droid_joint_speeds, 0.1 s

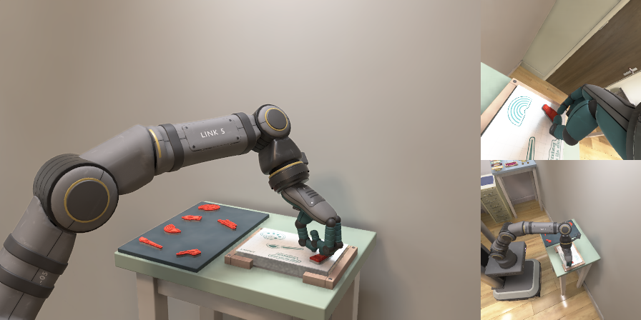R joints 5 28 -3 60 -35 87 84, 531 -160 31, 0 1 -100, -2 -100 -1, 0, tips 14 29 91, 16 45 92, 5 36 62. Torso joints 242. Base. Camera -47 -595 378, 66 70 -26, 73 -69 -1

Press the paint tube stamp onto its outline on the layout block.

[-0.01, -0.03, -0.01, 0.20, -0.01, -0.13, 0.10, 1.00, 0.000, 0.000, 0.000, 0.000, 0.000, 0.000, 0.000, 0.000, 0.000, 0.000, 0.000, 0.000, 0.00]
